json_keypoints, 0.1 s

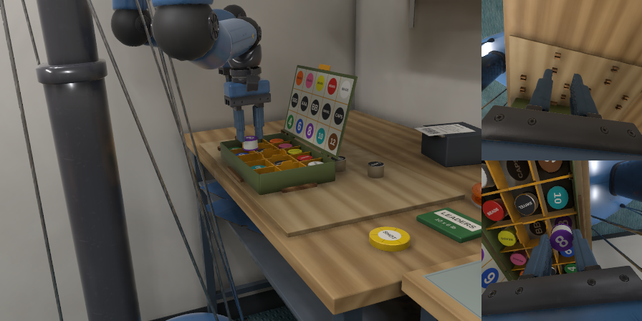R 238 18 106, 1 0 -100, -100 -2 -1, 34. L 309 325 136, 0 0 -100, 100 6 0, 29. Base. Camera -80 -958 376, 27 91 -31, 95 -31 -6
{"right": {"points": [237.1, 18.4, 225.9, 265.1, 18.9, 106.1, 211.3, 17.9, 105.6]}, "left": {"points": [309.1, 325.2, 255.5, 333.7, 326.7, 135.5, 284.4, 323.7, 135.5]}, "base": [0.0, 0.0, 0.000]}

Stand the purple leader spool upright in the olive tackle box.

{"right": {"points": [234.8, 24.0, 209.6, 257.2, 24.4, 89.8, 213.4, 23.7, 89.5]}, "left": {"points": [309.1, 324.9, 255.6, 333.7, 326.4, 135.6, 284.4, 323.4, 135.7]}, "base": [0.0, 0.1, 0.000]}
